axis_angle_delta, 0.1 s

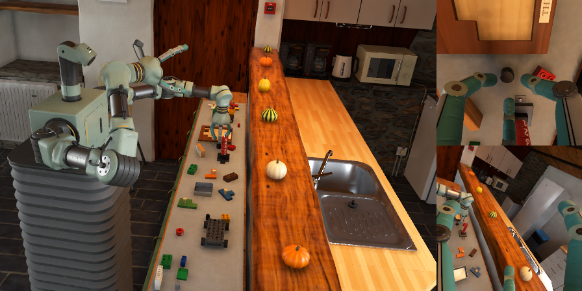R 406 -21 578, 52 85 -7, 85 -52 4, 142, tips 0 -82 147, 71 41 147, -71 41 147. L 512 583 54, 1 0 -100, 83 56 1, 40, tips 0 27 147, 24 -14 147, -24 -14 147. Base. Camera 716 -1341 960, -10 89 -44, 99 14 6

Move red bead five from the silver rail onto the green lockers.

right position: 0.0 -0.1 0.0; rotation: 0.63 -0.73 -0.26 0.1
left position: 0.8 -2.8 6.7; rotation: -0.40 0.91 0.08 0.1; gripper: 3.9; thumb: 0.0 -0.1 -0.1; index: -0.1 0.0 0.1; middle: 0.0 0.0 -0.1
base: 0.0 0.0 0.0
